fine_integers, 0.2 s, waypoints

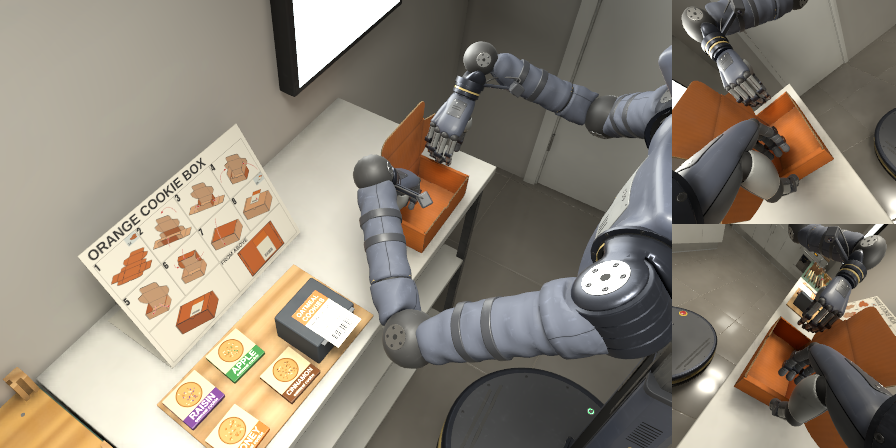R 484 -241 968, 0 0 -100, 6 100 0, 36, tips 14 22 124, 21 72 126, 4 73 125, -12 72 121, -27 75 109. L 497 -27 966, -1 0 -100, 5 100 0, 36, tips 15 -21 124, 21 -72 125, 4 -72 125, -12 -73 122, -27 -75 109. Base. Camera 156 757 1962, 35 -53 -78, -85 -53 -2
48376,-24147,96763,-935,-31381,-46,3558,1447,2156,12426,2074,7174,12552,370,7255,12498,-1230,7229,12123,-2733,7469,10874,49736,-2699,96617,-708,-31292,20,3563,1522,-2136,12404,2106,-7195,12511,399,-7204,12487,-1249,-7334,12197,-2698,-7503,10907,0,0,0

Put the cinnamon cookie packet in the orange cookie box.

48254,-24125,96846,-936,-31380,-50,3592,1462,2135,12428,2071,7194,12555,374,7263,12495,-1228,7249,12127,-2726,7489,10873,49637,-2659,96590,-713,-31292,19,3564,1538,-2210,12359,2103,-7202,12509,397,-7142,12441,-1244,-7327,12201,-2705,-7519,10907,-3,-1,3
